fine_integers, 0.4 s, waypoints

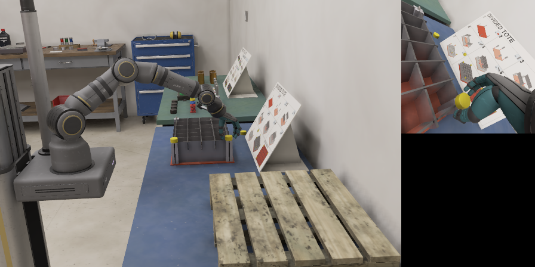R 624 239 893, -2 1 -100, 92 39 -1, 42, tips 13 12 105, 20 67 106, 6 66 105. Base. Camera 458 -1344 1444, 3 95 -32, 100 -5 -3
62421,23929,89256,-17251,-26058,72,4212,1284,1184,10461,2034,6687,10556,570,6625,10528,0,0,0

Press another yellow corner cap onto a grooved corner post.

62429,23907,93717,-17251,-26057,74,4221,1295,1190,10463,2077,6682,10554,580,6671,10522,-4,0,0
